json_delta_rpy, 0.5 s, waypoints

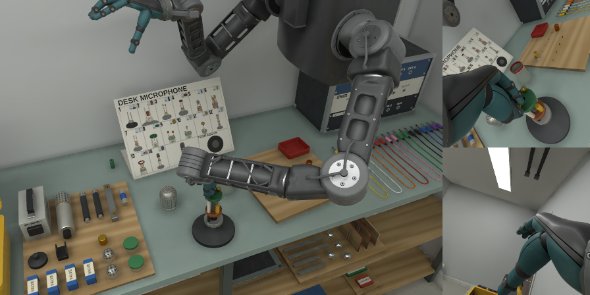R 583 -62 629, 76 31 -57, 61 -7 79, 96, tips 15 -12 123, 21 106 124, 4 106 125, -13 107 122. L 415 123 183, 0 1 -100, 57 82 1, 2, tips 14 -37 124, 24 -55 125, 6 -54 125, -10 -41 58. Base. Camera 734 885 1009, -33 -71 -62, -91 41 2

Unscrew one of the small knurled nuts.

{"right": {"position": {"x": -0.1, "y": -0.1, "z": -0.1}, "rotation": {"roll": 0.0, "pitch": 0.0, "yaw": -0.1}, "thumb": {"thumb_x": 0.0, "thumb_y": 0.1, "thumb_z": 0.0}}, "left": {"position": {"x": -1.9, "y": -0.7, "z": 0.0}, "rotation": {"roll": -0.7, "pitch": 0.1, "yaw": 58.5}, "grip": 0.00, "thumb": {"thumb_x": 1.9, "thumb_y": -9.5, "thumb_z": -2.7}, "index": {"index_x": -1.4, "index_y": 5.9, "index_z": -2.2}, "middle": {"middle_x": -0.1, "middle_y": 4.6, "middle_z": -2.1}, "ring": {"ring_x": 0.0, "ring_y": -1.0, "ring_z": -2.0}}, "base": {"forward": -0.1, "left": 0.0, "turn_left": 0.0}}
